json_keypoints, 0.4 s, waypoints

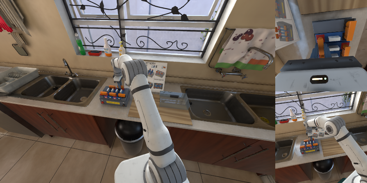R 713 105 135, 0 0 -100, -91 42 0, 17. Base. Camera 6 128 673, 73 -19 -66, -26 -97 0
{"arm": {"points": [712.9, 104.8, 254.8, 729.8, 97.2, 134.8, 696.1, 112.6, 134.8]}, "base": [0.0, 0.0, 0.000]}

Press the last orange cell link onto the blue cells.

{"arm": {"points": [712.6, 104.5, 227.6, 721.7, 100.3, 107.6, 703.5, 108.7, 107.6]}, "base": [0.2, 0.0, 0.000]}
